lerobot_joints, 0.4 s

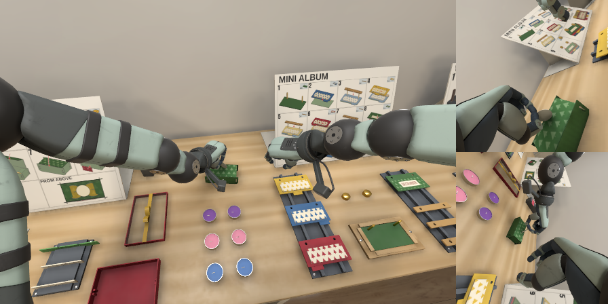R joints 163 27 19 127 6 -6 -70, 467 -133 136, 32 -13 -94, 45 89 3, 15, tips 12 21 105, 13 59 106, 5 37 62, -8 34 55. L joints 136 12 35 118 15 31 -21, 537 21 65, 31 -15 -94, -85 40 -35, 0, tips 14 -33 90, 16 -42 91, 6 -37 58, -8 -35 51. Torso joints 590. Base. Head 0 46. Camera 135 -1 525, 69 0 -72, 0 -100 0
{"right_j1.pos": 163.3, "right_j2.pos": 26.9, "right_j3.pos": 19.2, "right_j4.pos": 126.9, "right_j5.pos": 6.2, "right_j6.pos": -6.5, "right_j7.pos": -70.0, "right_grip.pos": 18, "right_thumb_x.pos": 12.3, "right_thumb_y.pos": 20.6, "right_thumb_z.pos": 104.8, "right_index_x.pos": 12.5, "right_index_y.pos": 58.6, "right_index_z.pos": 105.5, "right_middle_x.pos": 5.2, "right_middle_y.pos": 36.9, "right_middle_z.pos": 62.0, "right_ring_x.pos": -8.2, "right_ring_y.pos": 33.9, "right_ring_z.pos": 55.2, "left_j1.pos": 136.2, "left_j2.pos": 11.8, "left_j3.pos": 34.8, "left_j4.pos": 118.0, "left_j5.pos": 14.6, "left_j6.pos": 30.9, "left_j7.pos": -21.4, "left_grip.pos": 0, "left_thumb_x.pos": 14.5, "left_thumb_y.pos": -32.6, "left_thumb_z.pos": 90.1, "left_index_x.pos": 16.1, "left_index_y.pos": -42.3, "left_index_z.pos": 91.1, "left_middle_x.pos": 5.6, "left_middle_y.pos": -36.7, "left_middle_z.pos": 57.5, "left_ring_x.pos": -8.3, "left_ring_y.pos": -34.7, "left_ring_z.pos": 51.1, "t1.pos": 590.3, "forward.pos": 0.0, "left.pos": 0.0, "turn_left.pos": 0.0, "pan.pos": 0.0, "tilt.pos": 45.9}

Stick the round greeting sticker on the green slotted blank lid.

{"right_j1.pos": 163.2, "right_j2.pos": 26.8, "right_j3.pos": 19.2, "right_j4.pos": 126.8, "right_j5.pos": 6.2, "right_j6.pos": -6.5, "right_j7.pos": -70.1, "right_grip.pos": 18, "right_thumb_x.pos": 12.5, "right_thumb_y.pos": 21.1, "right_thumb_z.pos": 104.4, "right_index_x.pos": 12.4, "right_index_y.pos": 57.8, "right_index_z.pos": 105.2, "right_middle_x.pos": 5.2, "right_middle_y.pos": 36.6, "right_middle_z.pos": 61.7, "right_ring_x.pos": -8.2, "right_ring_y.pos": 33.8, "right_ring_z.pos": 54.6, "left_j1.pos": 136.2, "left_j2.pos": 12.6, "left_j3.pos": 34.1, "left_j4.pos": 120.8, "left_j5.pos": 14.1, "left_j6.pos": 33.4, "left_j7.pos": -21.7, "left_grip.pos": 0, "left_thumb_x.pos": 14.6, "left_thumb_y.pos": -34.7, "left_thumb_z.pos": 89.1, "left_index_x.pos": 16.6, "left_index_y.pos": -40.1, "left_index_z.pos": 90.1, "left_middle_x.pos": 5.6, "left_middle_y.pos": -36.6, "left_middle_z.pos": 58.3, "left_ring_x.pos": -8.3, "left_ring_y.pos": -34.7, "left_ring_z.pos": 51.4, "t1.pos": 590.3, "forward.pos": 0.1, "left.pos": 0.0, "turn_left.pos": 0.0, "pan.pos": 0.0, "tilt.pos": 45.9}
